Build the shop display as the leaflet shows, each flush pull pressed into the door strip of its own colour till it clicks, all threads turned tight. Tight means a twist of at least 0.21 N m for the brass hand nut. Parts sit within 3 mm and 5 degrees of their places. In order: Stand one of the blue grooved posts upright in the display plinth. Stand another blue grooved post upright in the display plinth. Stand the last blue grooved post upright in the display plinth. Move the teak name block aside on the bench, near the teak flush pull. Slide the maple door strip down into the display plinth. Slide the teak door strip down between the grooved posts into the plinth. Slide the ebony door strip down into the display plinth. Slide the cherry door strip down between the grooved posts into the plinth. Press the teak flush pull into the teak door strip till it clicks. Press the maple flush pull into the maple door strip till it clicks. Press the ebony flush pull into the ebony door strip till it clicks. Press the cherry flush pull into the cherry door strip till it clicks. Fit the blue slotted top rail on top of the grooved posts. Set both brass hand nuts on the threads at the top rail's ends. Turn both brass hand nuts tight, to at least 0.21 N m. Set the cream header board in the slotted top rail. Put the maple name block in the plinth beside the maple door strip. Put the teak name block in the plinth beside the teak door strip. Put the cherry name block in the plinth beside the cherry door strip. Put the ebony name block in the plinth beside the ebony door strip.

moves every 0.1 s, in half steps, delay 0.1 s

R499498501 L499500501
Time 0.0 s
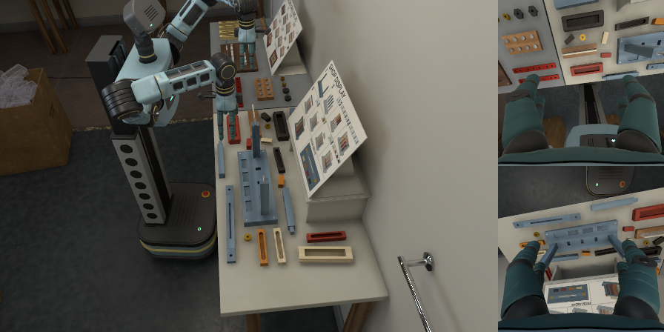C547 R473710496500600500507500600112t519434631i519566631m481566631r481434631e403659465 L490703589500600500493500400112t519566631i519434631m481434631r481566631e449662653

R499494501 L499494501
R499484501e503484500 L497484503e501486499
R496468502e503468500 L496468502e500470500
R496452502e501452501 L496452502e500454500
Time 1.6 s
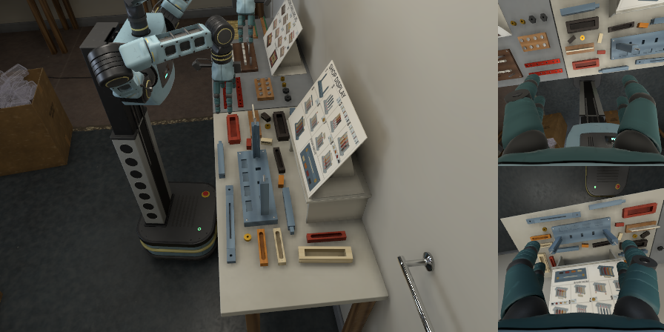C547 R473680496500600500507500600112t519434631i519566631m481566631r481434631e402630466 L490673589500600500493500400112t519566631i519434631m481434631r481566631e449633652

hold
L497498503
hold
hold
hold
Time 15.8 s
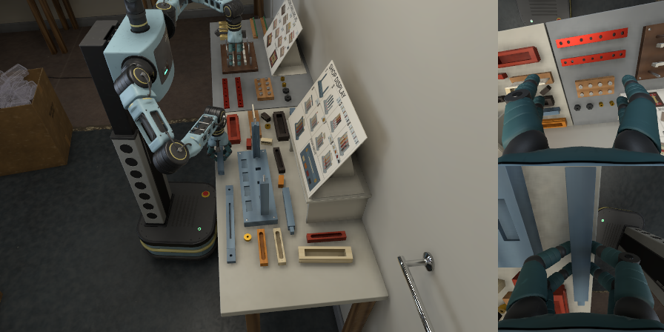C547 R457782533501600500400501492014t519485630i519515630m481515630r481485630e426714463 L475735646499600500507501600112t519566631i519434631m481434631r481566631e418679697

R492436514501486496500
R485456524500474489500
R481476532495464479500
R482484524485464466500
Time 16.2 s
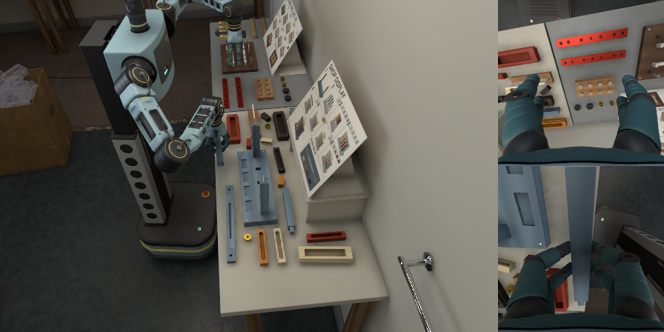C547 R455772536507600501402507480014t519485630i519515630m481515630r481485630e428713463 L475735646499600500507500600112t519566631i519434631m481434631r481566631e418679697

R489480512478470457500
R497476497475482454500
R505476491478490459500
R505484491485496475500
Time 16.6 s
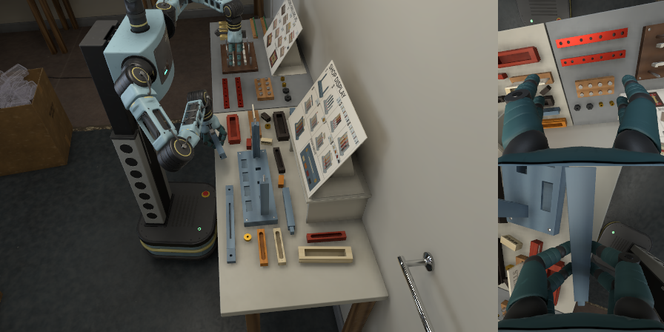C547 R455769537532594490411527464014t519485630i519515630m481515630r481485630e430715466 L475734646500600500507501600112t519566631i519434631m481434631r481566631e418679697

R503492494493498487500
hold
hold
hold
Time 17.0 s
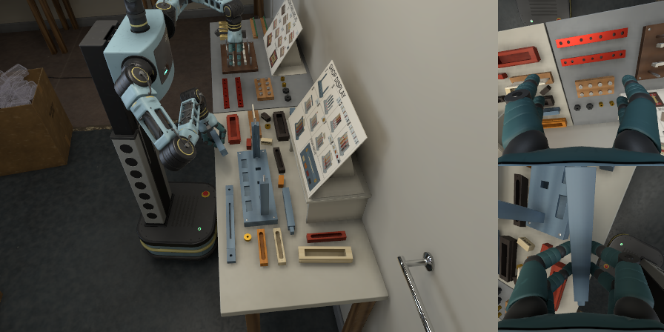C547 R456768537537592488413530462014t519485630i519515630m481515630r481485630e431715467 L475735646500600500507501600112t519566631i519434631m481434631r481566631e418679697

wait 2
B502498501
B507491504
B515480508
B523470512
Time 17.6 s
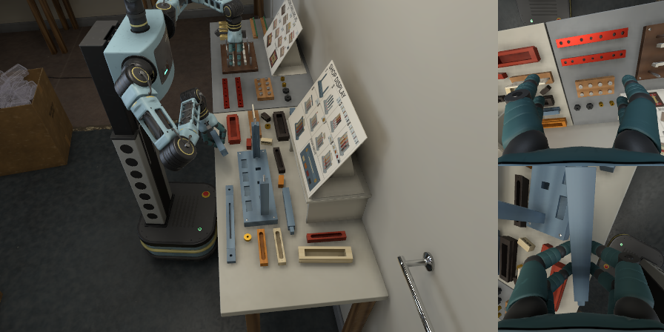C547 R458767535538592487413530461014t519485630i519515630m481515630r481485630e435715464 L476735645500600499506501600112t519566631i519434631m481434631r481566631e420679694

B530462515
B536455518
L501500499 B540450520
B542448521
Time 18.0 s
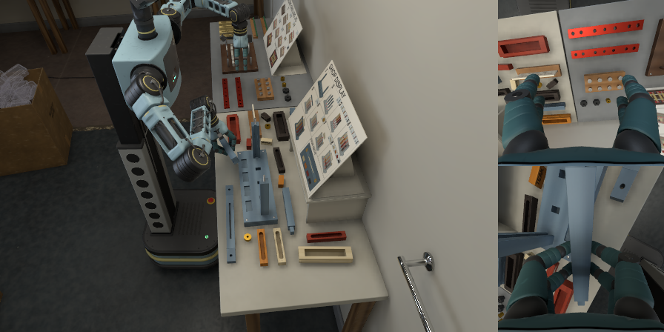C547 R471768521538592490415530458014t519485630i519515630m481515630r481485630e453715448 L485734631500600500502500600112t519566631i519434631m481434631r481566631e427679677

B541448521
B539450520
B536454518
B531461515
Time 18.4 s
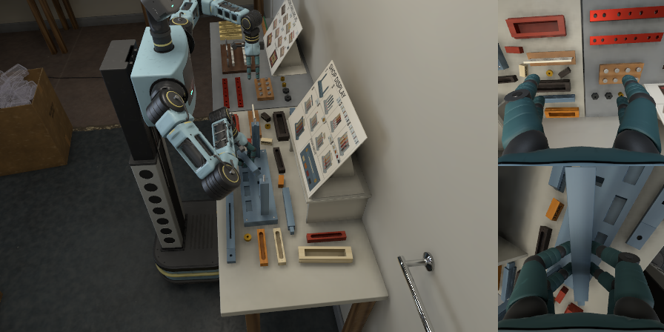C547 R492768502538592492418530452014t519485630i519515630m481515630r481485630e475715431 L498734613499600500495500600112t519566631i519434631m481434631r481566631e435679658

B525469512
L496500504500500500500 B517479509
B508489505
hold
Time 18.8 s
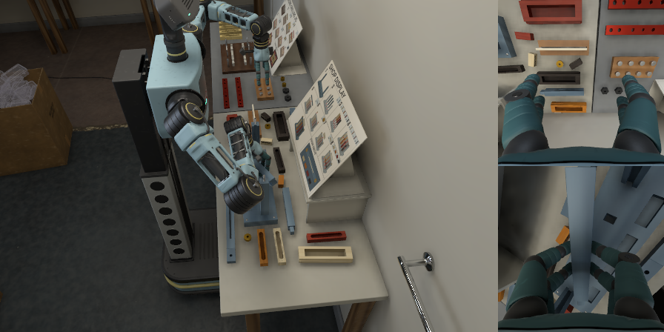C547 R501768495538592493419530450014t519485630i519515630m481515630r481485630e486715423 L504734606499600500493500600112t519566631i519434631m481434631r481566631e440679649

hold
hold
hold
hold
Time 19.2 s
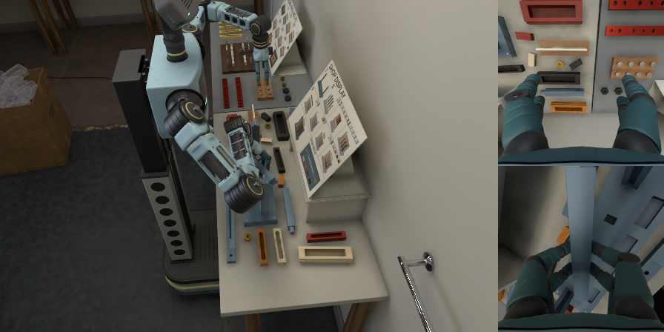C547 R500767496539592493419530450014t519485630i519515630m481515630r481485630e486715423 L503734607500600500493500600112t519566631i519434631m481434631r481566631e440679649

hold
hold
hold
hold
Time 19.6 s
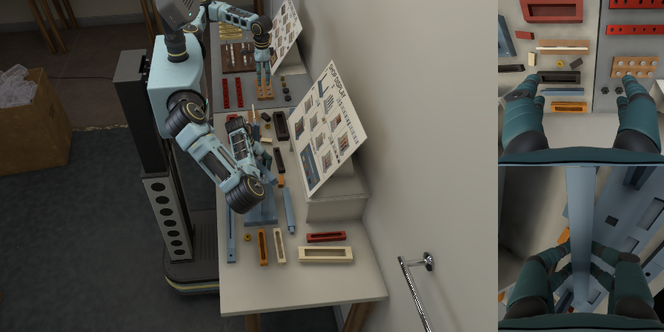C547 R500768495539592493419530450014t519485630i519515630m481515630r481485630e486715423 L504735607499600500493500600112t519566631i519434631m481434631r481566631e440679649

hold
hold
R513498495501508484500
R528498494502516469500
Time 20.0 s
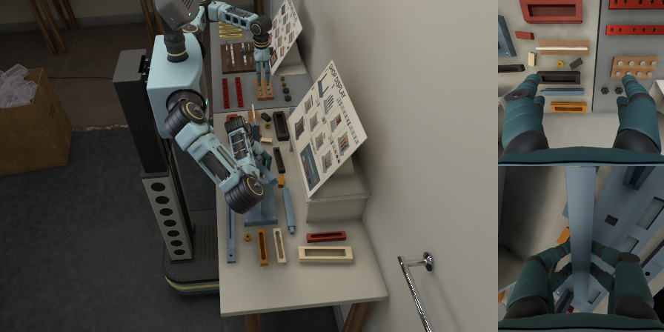C547 R500768495539592493419530450014t519485630i519515630m481515630r481485630e486715423 L504735607499600500493500600112t519566631i519434631m481434631r481566631e440679649

R551498488503526442500
R566496483503530422500
R572492477496524402500
R566488475489514393500
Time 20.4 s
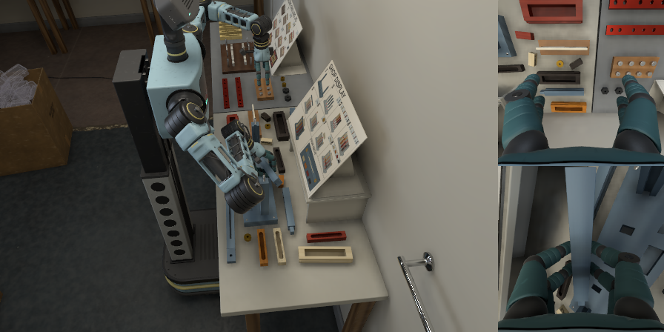C547 R510767493566574486428558462014t519485630i519515630m481515630r481485630e485719426 L503735607499600500493500600112t519566631i519434631m481434631r481566631e440679649

R542484474475496393500e482538527
R516480471461482402500e459542508
R478478465442470419500e436536480
R450476457428466436500e424522455
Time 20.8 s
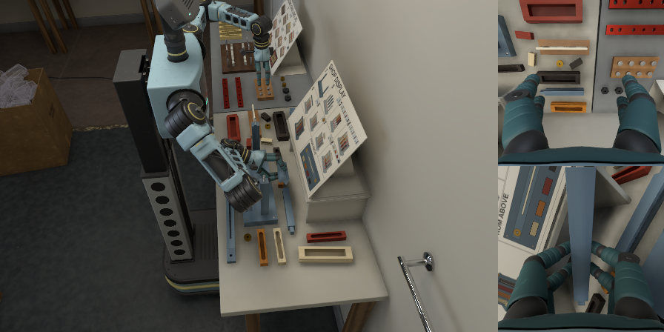C547 R519763489596521482473582450014t519485629i519515630m481515630r481485630e480725428 L504735607499600500493500600112t519566631i519434631m481434631r481566631e440679649

R427478452418468455500e419504439
R417482448417476471500e418490432
R415486447420484482500m500479489e419480434
R421488447429490487500e425472439
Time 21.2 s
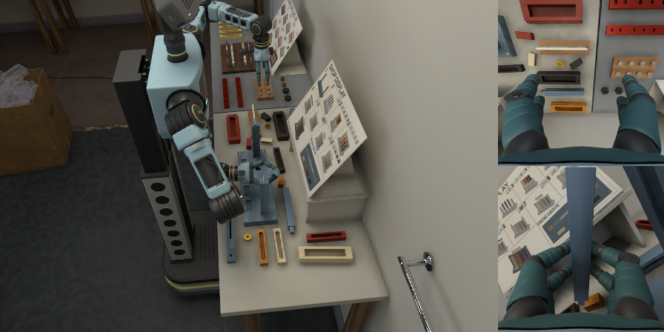C547 R507759481600491497502554416014t519485629i519515630m481515630r481485630e466725418 L503734607499600500493500600112t519566631i519434631m481434631r481566631e440679649

R432490452442494491500e435472449
R447492460455496495500e448474462
R468494475473498496500
R484498488
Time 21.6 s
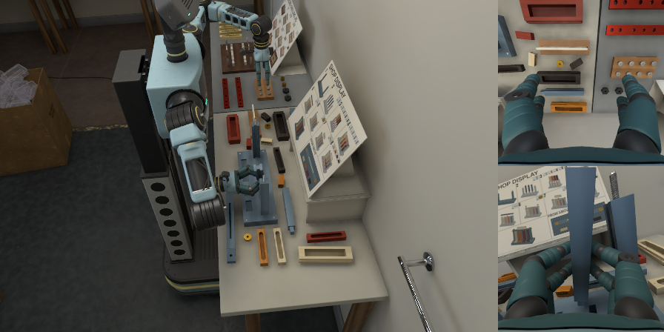C547 R496757473599487505508521403014t519485629i519515630m481515629r481485630e457720410 L503735607499600500493500600112t519566631i519434631m481434631r481566631e440679649

hold
R499500499
hold
hold
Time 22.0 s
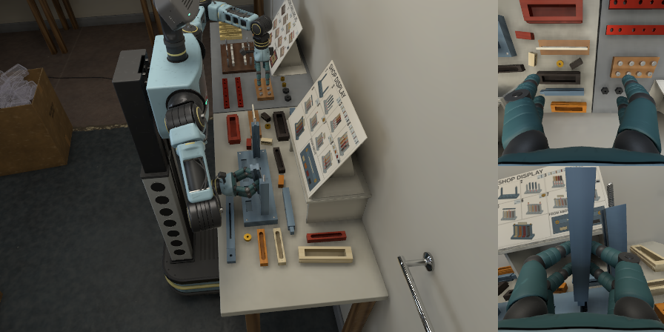C547 R495757472599486506508519402014t519485629i519515630m481515629r481485630e457720410 L504735607499600500493500600112t519566631i519434631m481434631r481566631e440679649

hold
R499504499
R500510500497500500500e490504502
R500516500e486508503
R500518500e486508503
R499518499499500501500
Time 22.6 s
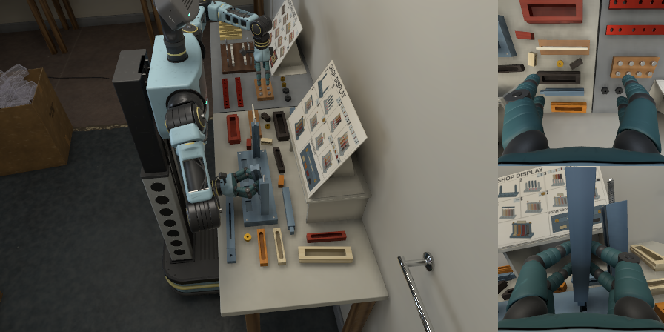C547 R496759472599486506508518402014t519485629i519515630m481515629r481485630e455721410 L504735607499600500493500600112t519566631i519434631m481434631r481566631e440679649

R497514497
R494508494
R491504492
R490500493499500501500
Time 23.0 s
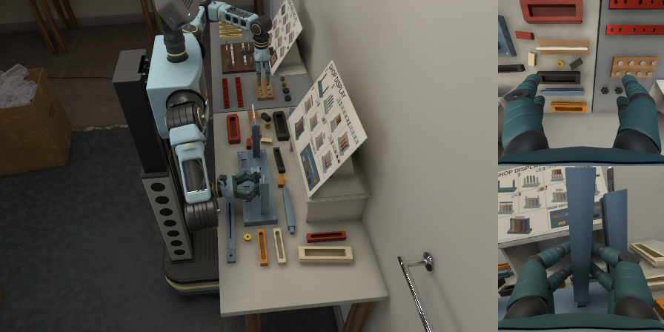C547 R496762472599487506508518402014t519485629i519515630m481515629r481485630e454721411 L504735607499600500493500600112t519566631i519434631m481434631r481566631e440679649

R493500496497500503500
R497500503492500506500
R503500508486498509500
R506502514482498510500
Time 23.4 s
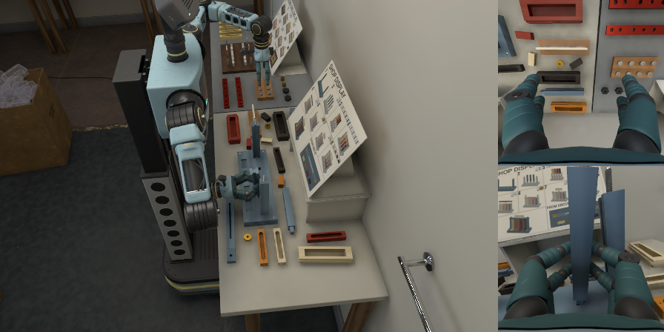C547 R495762472599488506508516402014t519485629i519515630m481515629r481484630e454721410 L504735607499600500493500600112t519566631i519434631m481434631r481566631e440679649

R509502517480498512500
R510502518480498512500
R509502517480498512500t500512496m500479490
R509502514483498512500
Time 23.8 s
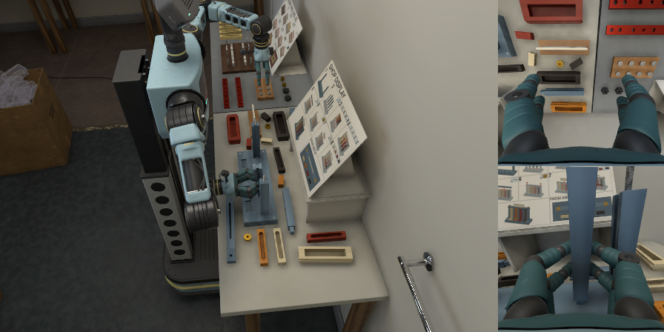C547 R497762475600495508508506400014t519485629i519515630m481515629r481485630e455721410 L504735607499600500493500600112t519566631i519434631m481434631r481566631e440679649

R507504513487500510500
hold
hold
hold
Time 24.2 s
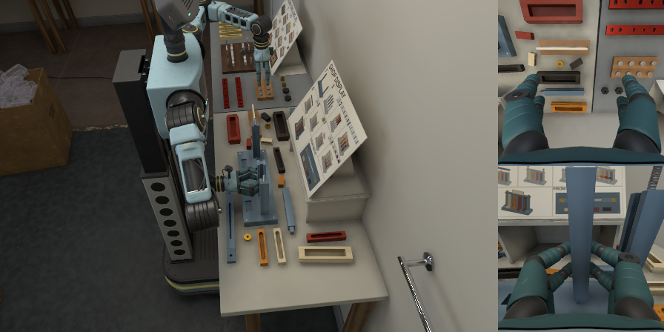C547 R499763477600501508508499400014t519485630i519515630m481515629r481485630e455721410 L504735607499600500493500600112t519566631i519434631m481434631r481566631e440679649

hold
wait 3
R499506499 Lt500488500i500512500m500512500r500488500
R499514499
R499518499 Lt500489500i500511500m500511500r500489500
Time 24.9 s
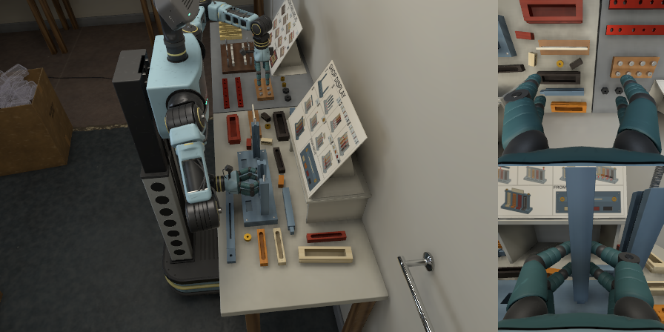C547 R499764477600501508508499400014t519485630i519515630m481515629r481485630e455721410 L504735607499600500493500600099t519557632i519442632m481442632r481558632e440679649

R497518500t500509496i500484493m500484493r500517493 Lt500490499i500510499m500510499r500490499
Rt500503499i500494498m500495498r500506498 Lt500489500i500511500m500511500r500489500
Rt500499500i500501500m500501500r500499500 Lt500489500i500511500m500511500r500489500
R499500499t500497500i500503500m500503500r500497500 Lt500488500i500512500m500512500r500488500
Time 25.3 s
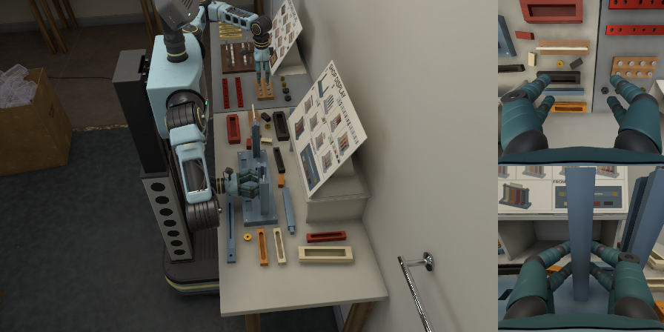C547 R499766477600501508508499400016t519484630i519516630m481516630r481484630e455722411 L504735607499600500493500600075t519545631i519453631m481453631r481546631e440679649

Rt500495500i500505500m500505500r500495500 Lt500488500i500511500m500511500r500489500
Rt500491501i500508501m500508501r500492501 Lt500488500i500511500m500511500r500489500
Rt500492501i500509501m500508501r500492501 Lt500488500i500512500m500512500r500488500
Rt500495501i500506501 Lt500495500i500511500m500511500r500489500
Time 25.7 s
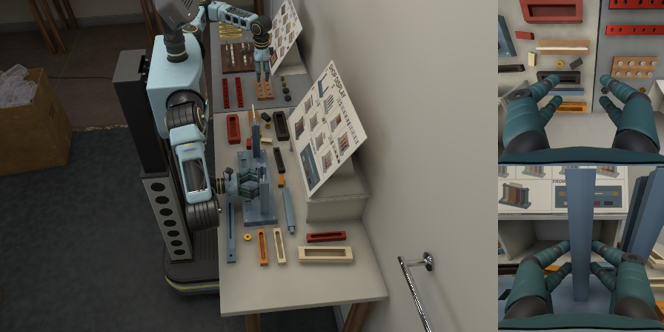C547 R499766477600501508508499400031t519476631i519523630m481523630r481477631e455722411 L504735607499600500493500600049t519531631i519466631m481466631r481534631e440679649

Rr500497500 Lt500495500i500505500m500505500r500495500
Rr500499500 Lt500499500
Lt500491498i500510497m500510497r500490497
Lt500499500i500502500m500502500r500498500
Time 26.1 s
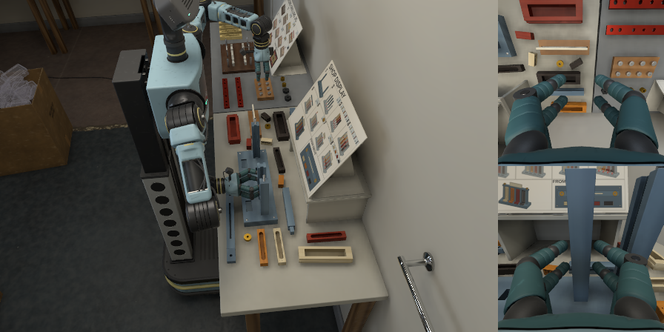C547 R499766477600501508508499400036t519474631i519526631m481526631r481474631e455722411 L504735607499600500493500600033t519524631i519475631m481475631r481525631e440679649

R494498500 L499500499500502500500t500493498i500512497m500512497r500488497
R477486498 L507510496500514500500t500503501i500498501m500498501r500502501
R456474497 L518522490500528503500
R440470493501498496500 L534538482500548503500
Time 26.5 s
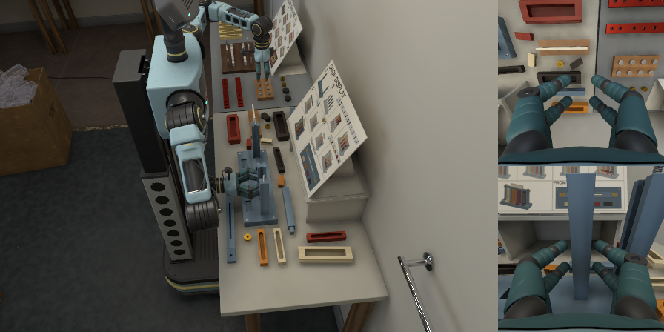C547 R496764477600501508508499400036t519474631i519526631m481526631r481474631e454722411 L505736606499600500500500600031t519524631i519477630m481477630r481523631e442679649

R439470491504498493500 L548552476499566504500
R446450487511496480500 L562568470497584503500
R457422484521496467500e477484486 L574580463496596502500
R476390479530494448500e474476481 L583588460497602500500
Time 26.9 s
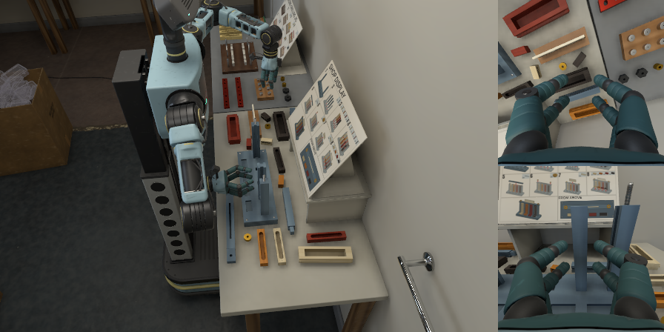C547 R486756475599492510510504401036t519474631i519526631m481526631r481474631e451719408 L515747602495600499543503590035t519526631i519474631m481474631r481526631e455684646

R494370477535492437500e477472478 L587590456497606497500
R512358476540492430500e491474480 L585590457497604494500
R528356474542494427500 L583584457497598492500
R543360472548496427500e518488495 L574574463498586490500
